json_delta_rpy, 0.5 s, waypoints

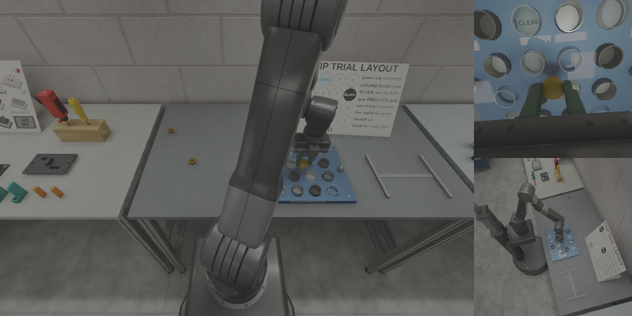R 414 -243 72, 0 0 -100, 0 -100 0, 31. Base. Head 0 49. Camera -91 -1 670, 66 0 -75, 0 -100 0

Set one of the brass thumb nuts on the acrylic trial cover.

{"arm": {"position": {"x": 0.5, "y": 2.4, "z": 20.8}, "grip": 0.42}, "base": {"forward": 0.0, "left": -0.1, "turn_left": 0.0}, "head": {"pan": -0.1, "tilt": 0.0}}
